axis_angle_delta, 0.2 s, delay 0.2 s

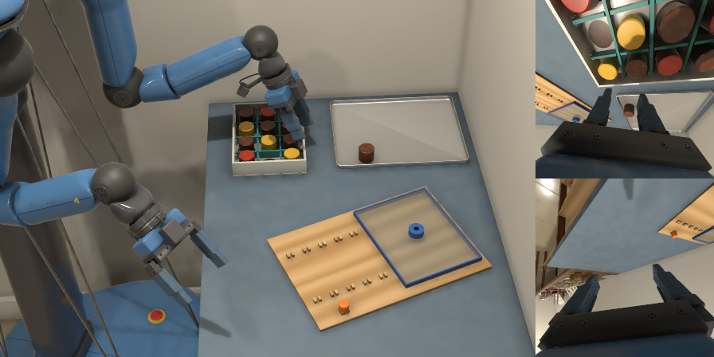R 405 -289 187, 72 -26 -64, 35 94 0, 94. L 467 271 84, 41 -9 -91, 13 99 -4, 45. Base. Camera 798 -1248 1358, -20 71 -68, 97 23 -4

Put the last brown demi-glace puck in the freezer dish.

right position: 0.0 0.0 0.0
left position: 9.7 1.0 0.1; rotation: -0.04 -0.28 -0.96 17.7
base: 0.0 0.0 0.0
